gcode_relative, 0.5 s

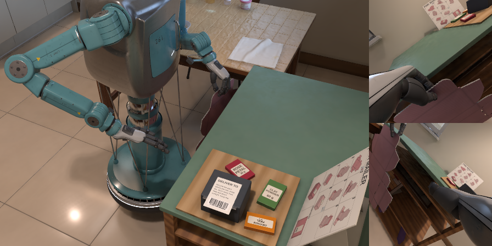R 219 -340 762, 17 5 -98, 95 26 17, 41, tips 58 92 68, 26 143 96, 4 153 102. L 344 74 795, 2 -15 -99, -100 3 -2, 0, tips 15 -43 124, 21 -54 126, 5 -56 125. Base. Camera 832 -1138 1780, -36 66 -66, 89 46 -2

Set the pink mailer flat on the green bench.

T1 G91 G1 X0.0 Y0.0 Z0.0 A0.0 B0.0 C0.0 S41.9
T1 M100 (thumb) -1.8 -0.8 0.0
T2 G91 G1 X10.9 Y-19.6 Z53.7
